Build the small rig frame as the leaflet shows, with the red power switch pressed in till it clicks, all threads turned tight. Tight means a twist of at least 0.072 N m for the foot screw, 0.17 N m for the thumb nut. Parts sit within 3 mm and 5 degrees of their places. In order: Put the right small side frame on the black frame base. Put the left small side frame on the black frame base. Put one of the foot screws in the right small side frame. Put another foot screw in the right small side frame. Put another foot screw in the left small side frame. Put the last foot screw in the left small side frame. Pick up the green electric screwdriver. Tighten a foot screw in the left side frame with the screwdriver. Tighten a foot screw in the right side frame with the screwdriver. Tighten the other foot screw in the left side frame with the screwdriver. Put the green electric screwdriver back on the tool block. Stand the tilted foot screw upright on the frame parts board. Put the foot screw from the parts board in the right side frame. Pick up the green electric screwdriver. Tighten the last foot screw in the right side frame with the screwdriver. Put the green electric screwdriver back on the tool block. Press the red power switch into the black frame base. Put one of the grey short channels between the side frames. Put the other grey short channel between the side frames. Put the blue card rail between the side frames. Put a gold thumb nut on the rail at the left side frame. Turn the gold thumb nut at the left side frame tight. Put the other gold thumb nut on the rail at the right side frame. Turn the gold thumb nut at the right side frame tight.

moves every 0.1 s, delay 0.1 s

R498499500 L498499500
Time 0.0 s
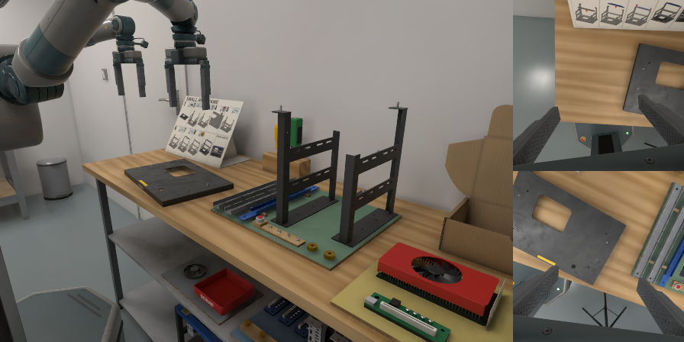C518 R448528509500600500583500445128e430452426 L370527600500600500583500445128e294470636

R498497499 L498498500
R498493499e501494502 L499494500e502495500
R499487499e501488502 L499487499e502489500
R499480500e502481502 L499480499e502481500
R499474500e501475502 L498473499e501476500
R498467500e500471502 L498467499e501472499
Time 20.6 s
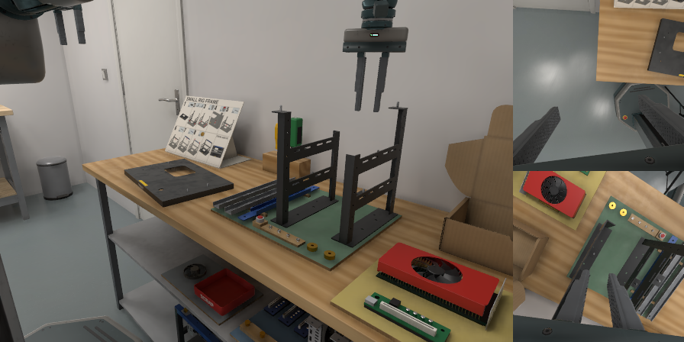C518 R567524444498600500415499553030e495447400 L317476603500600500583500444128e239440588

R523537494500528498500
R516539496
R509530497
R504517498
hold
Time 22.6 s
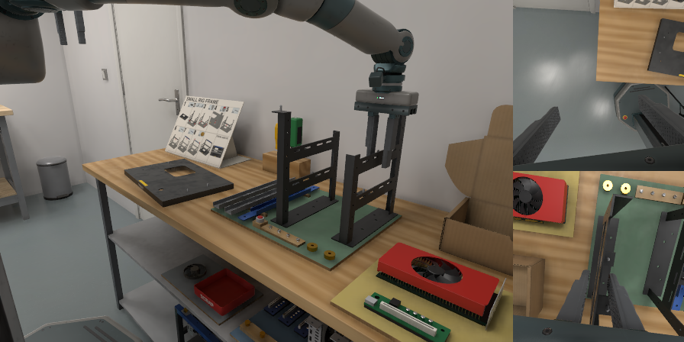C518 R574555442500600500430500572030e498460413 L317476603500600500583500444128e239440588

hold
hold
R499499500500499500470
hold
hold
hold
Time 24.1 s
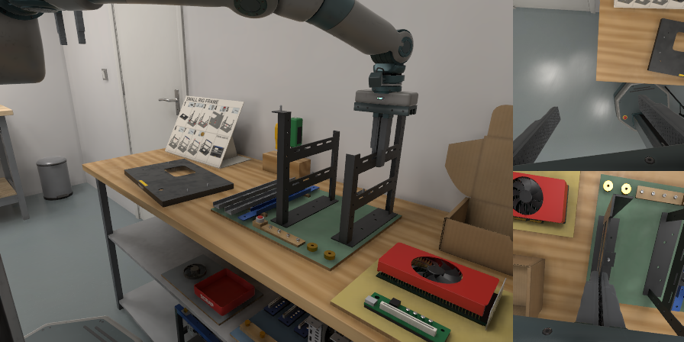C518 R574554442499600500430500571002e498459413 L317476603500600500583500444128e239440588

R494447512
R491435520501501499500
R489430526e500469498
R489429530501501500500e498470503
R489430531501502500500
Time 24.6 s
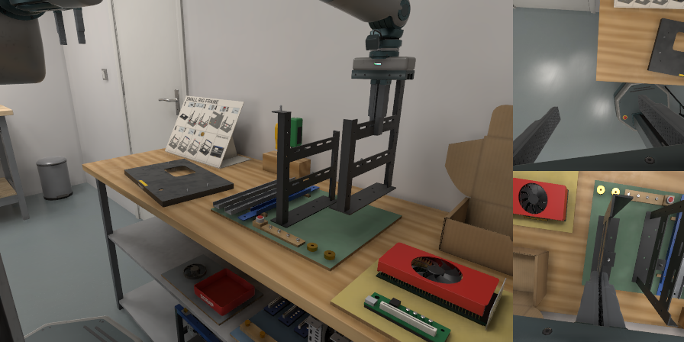C518 R572534448500600500431500572002e498452409 L317476602500600500583500444128e238440588

R489430531
R488430531
R486430532500501499500
R482432533
R475437536500502499500
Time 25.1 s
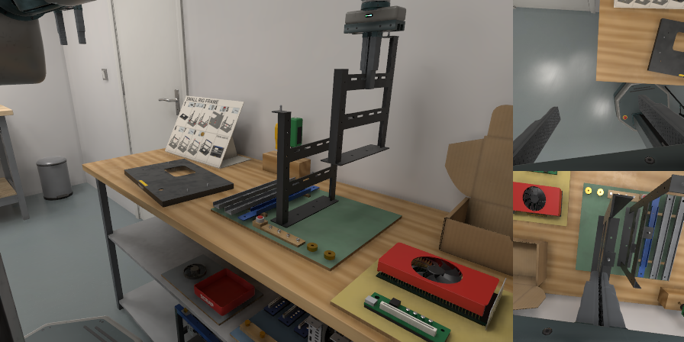C518 R568508460499600499432500573002e497441412 L317476602500600500583500444128e239440588

R466444537e496475507
R454458538e496480499
R445473537501501500500e496486493
R437489534e497495488
R433502530501501501500e498501487
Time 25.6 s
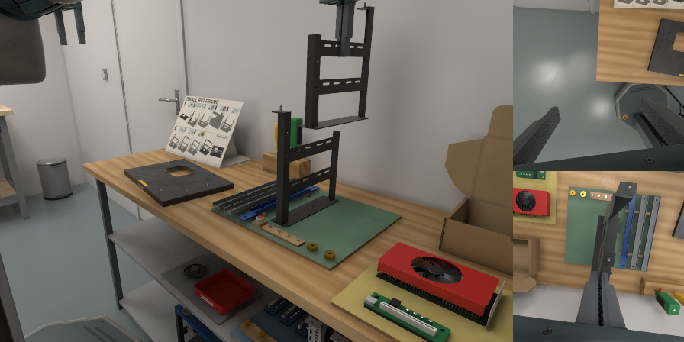C518 R551491477501600499434501575002e495432411 L317476603500600500583500444128e239440588

R432513528501501501500e499504489
R431519526e500506492
R431523524500502501500e500505495
R431524523e501505500
R431526521e501503502
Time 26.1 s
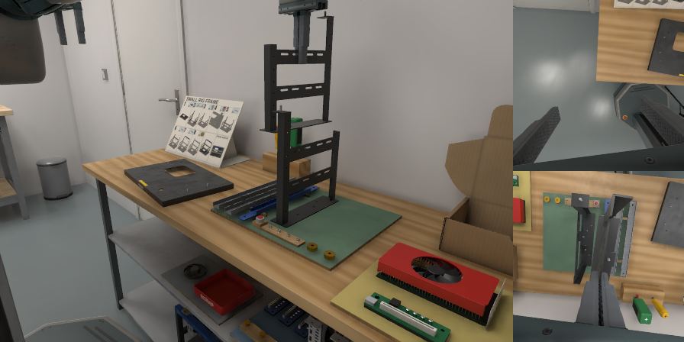C518 R528497486501600499435501576002e495434407 L317476603500600500583500444128e239440588

R431527519500501501500
R431528518
R431529516500501501500
R431531515501501501500
R431532513501502501500e503499520
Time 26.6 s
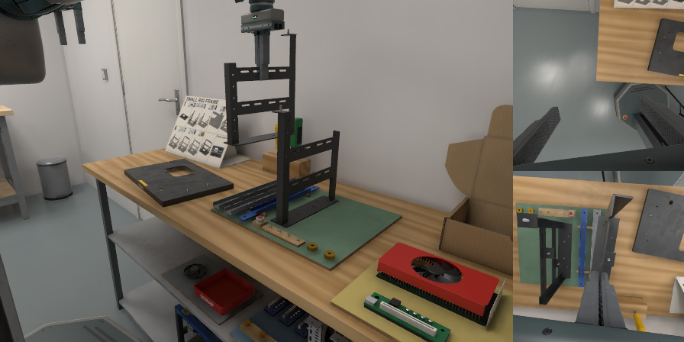C518 R502508494501600499436501577002e496435409 L317476603500600500583500444128e239440588

R431532512
R432533510
R432533510500501501500
R432534510
R432534510500501502500e503502548
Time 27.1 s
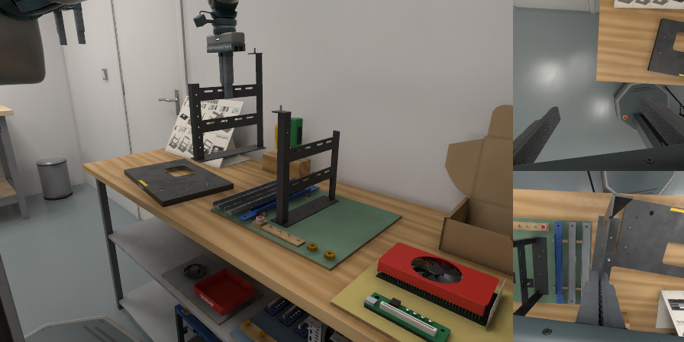C518 R476521499501600500438501578002e497435417 L317476603500600500583500444128e239440588

R434534509500501501500e502503552
R438537508500501501500e501507554
R446540506e499514554
R461544504e499521545
R477544502e500524532
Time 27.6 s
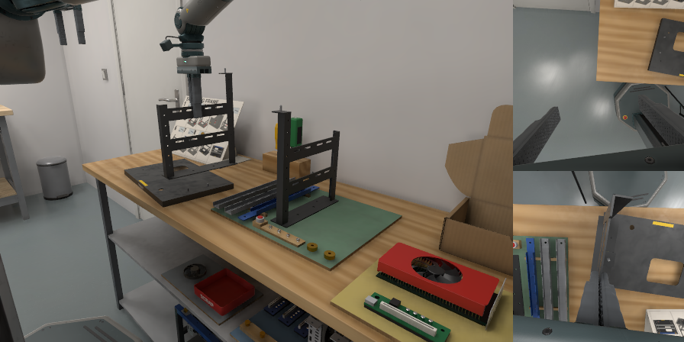C518 R451538503501600500439501579002e498439440 L316477603500600500583500444128e239440588

R489533500e500521519
R496519498e500511510
hold
hold
hold
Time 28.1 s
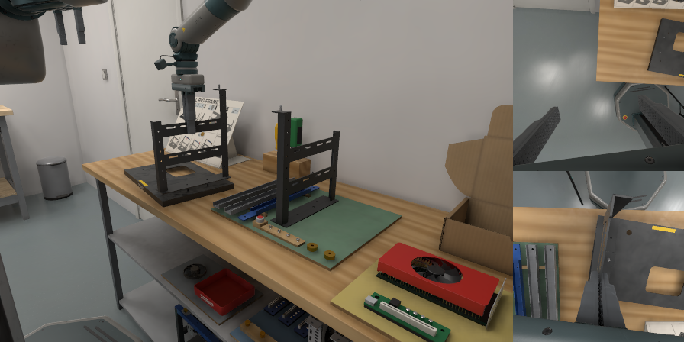C518 R449547503500600499439500579002e498443445 L317476603500600500583500444128e239439588

hold
hold
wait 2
R501498498
hold
hold
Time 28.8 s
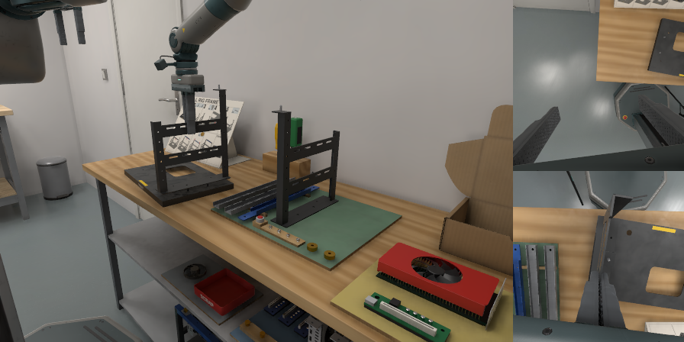C518 R449547503500600499439500579002e498443445 L317477603500600500583500444128e239439588

hold
hold
R500500501
R501503502500501500500
R501506502
R500508500
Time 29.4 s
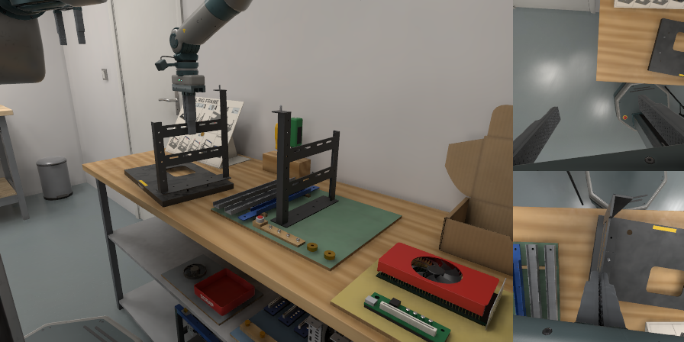C518 R449548503500600499439500579002e498444445 L317476603500600500583500444128e239439588

R500509500
R500508499e501512500
R500505499
hold
hold
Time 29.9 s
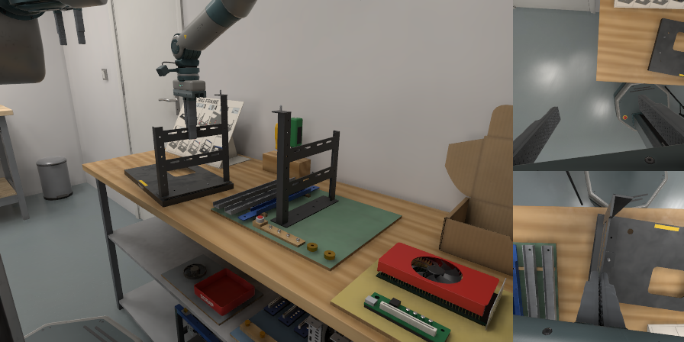C518 R449552504500600499440500580002e498447445 L316477603500600500583500444128e239440588

hold
R499500499500500500528
hold
hold
hold
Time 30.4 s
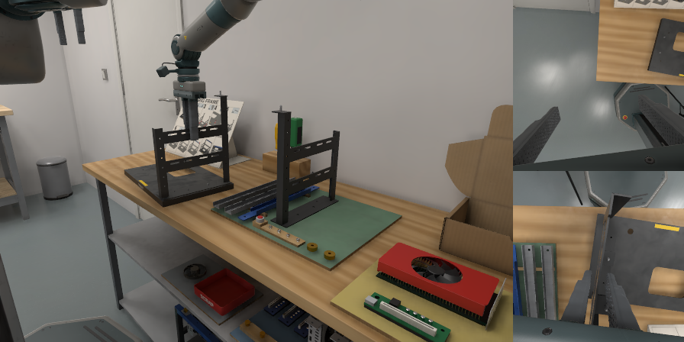C518 R449552504500600499440500580030e498448445 L316476603500600500583500444128e239440588

hold
hold
R500492498
R500484498
R500474499
R502468499
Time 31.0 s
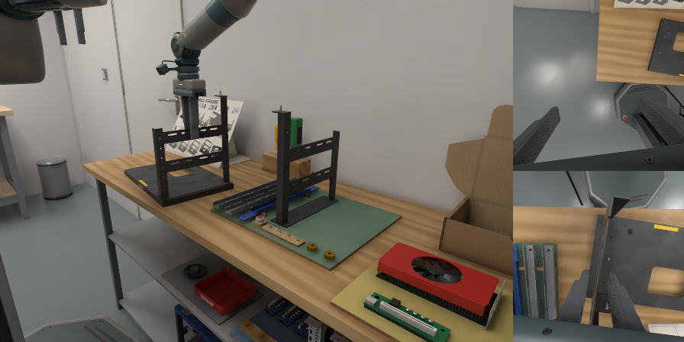C518 R449549504500600499440500580030e498446444 L317477603500600500583500444128e239440588

R513463496
R526461491500499500500e500479468
R542463487
R553467483500498500500
R560475479500498500500
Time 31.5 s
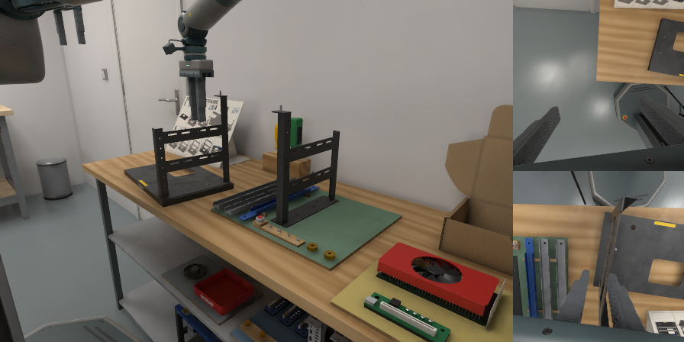C518 R460535501500600500439500579030e498440430 L316477603500600500583500444128e239440588

R564481476500497500500
R565487475500497499500e496505450
R566491473500497499500e495508454
R566495472500497499500e494507460
R566497471
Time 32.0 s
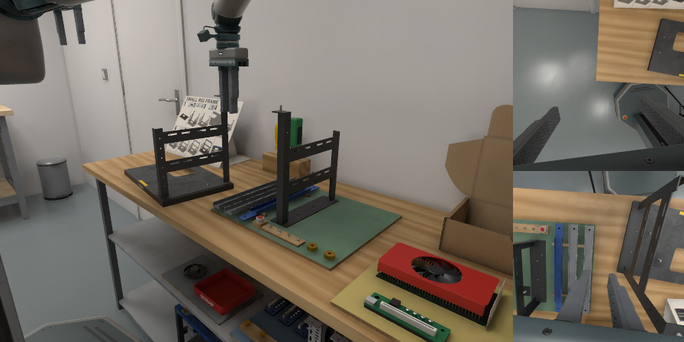C518 R483529493499600500436500577030e497441413 L317476603500600500583500444128e239440588

R566499471500497499500
R566500471
R566500471500497499500
R566501471500497499500
R565501471e498504492
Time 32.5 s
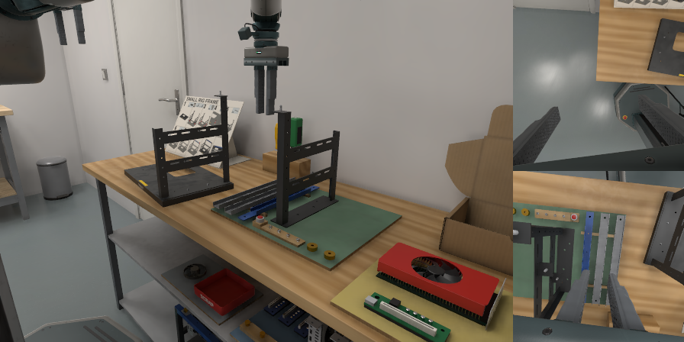C518 R509529482499600500433499574030e495446400 L317476603500600500583500444128e239440588

R565501471500497499500e499502496
R564502472e500500500
R561506473500498499500
R549516478
R534524485e504510510
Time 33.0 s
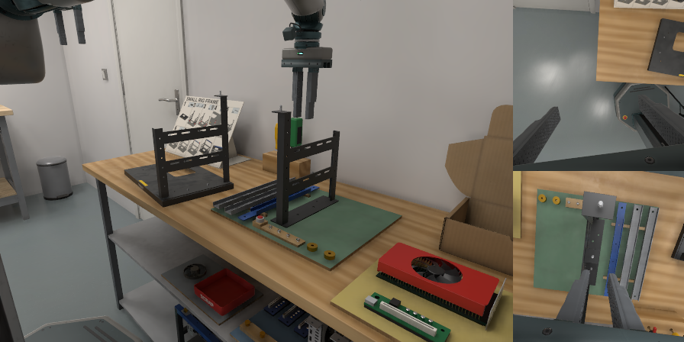C518 R534531471499600500431499572030e494447397 L317476603500600500583500444128e239440588

R518522492
R508514496
hold
hold
hold
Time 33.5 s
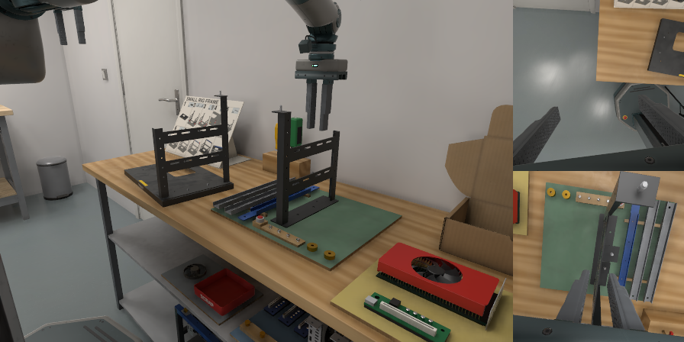C518 R541538469500600500431500572030e495450399 L317476603500600500583500444128e239440588

hold
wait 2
R498499500
R497499500
hold
R498498500
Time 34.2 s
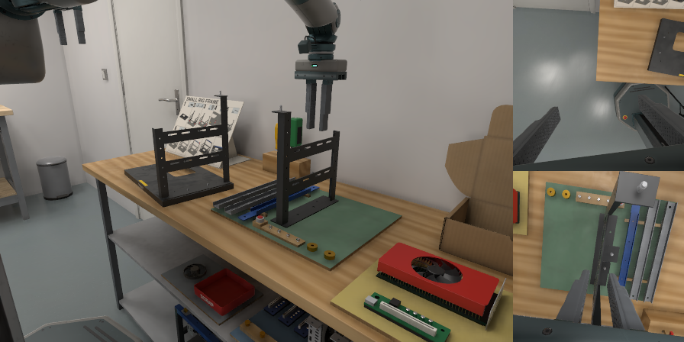C518 R540538469500600500431500572030e495450399 L317476603500600500583500444128e239440588

hold
hold
R499511501
R499524502500499500500
R499533502
R499535501
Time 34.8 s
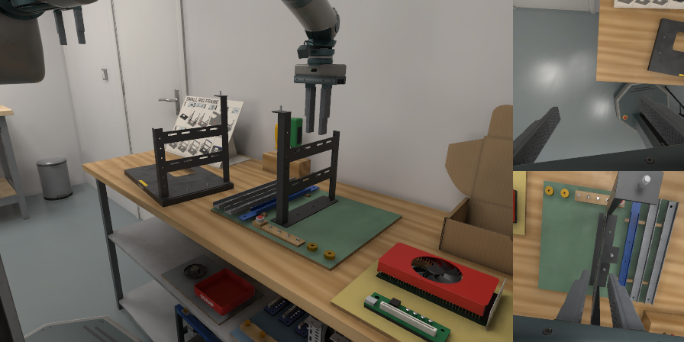C518 R540543469500600500430500572030e496451401 L317476603500600500583500444128e239440588

R499534500
R498531499
R498522499
hold
hold
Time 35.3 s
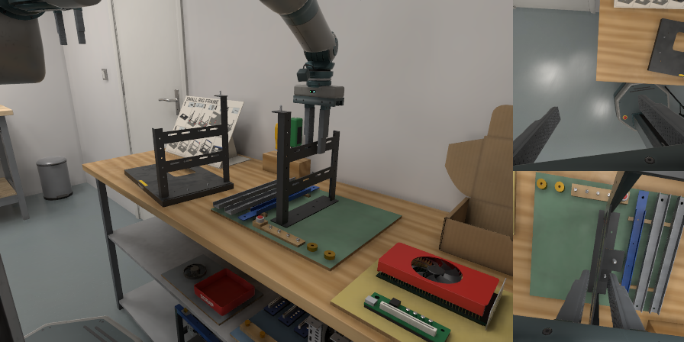C518 R540554469499600500430500571030e496454403 L317476603500600500583500444128e239440588

hold
hold
R499499499500500500470
hold
hold
hold
